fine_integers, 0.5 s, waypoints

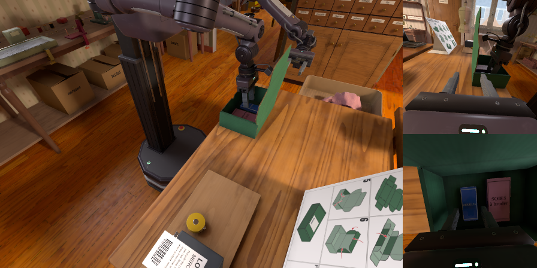R 454 35 801, 17 -1 -98, -1 -100 0, 52. L 569 210 887, -1 -98 -17, -100 1 0, 51. Base. Camera 655 -658 1324, -38 58 -72, 86 51 -4
45364,3513,80133,31239,-143,2754,5185,56942,20964,88724,13271,-13408,11083,5053,0,0,0

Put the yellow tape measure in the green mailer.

44336,-3750,86543,31234,-149,2735,5185,56918,20924,88746,13279,-13421,11079,5053,7,3,0
